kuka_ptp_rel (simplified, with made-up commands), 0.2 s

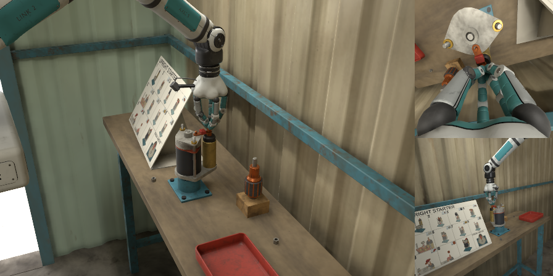R joints -17 56 71 0 53 4, 691 199 215, 0 0 -100, 97 23 0, 0, tips 0 -6 147, 10 -1 148, 1 5 149, -8 4 147, -12 -6 149. Torso joints 898. Camera 132 -825 757, 42 78 -45, 88 -47 0

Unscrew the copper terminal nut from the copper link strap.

PTP_REL {A1 0.03, A2 -0.31, A3 0.58, A4 0.13, A5 -0.69, A6 -22.86}
GRIP(14.8)
SET_thumb({thumb_x 0.0, thumb_y 1.0, thumb_z -0.9})
SET_index({index_x -2.1, index_y 1.0, index_z -1.0})
SET_middle({middle_x -0.9, middle_y -2.1, middle_z -1.0})
SET_ring({ring_x 0.0, ring_y -1.1, ring_z -1.1})
SET_little({little_x 2.2, little_y -0.1, little_z -1.1})
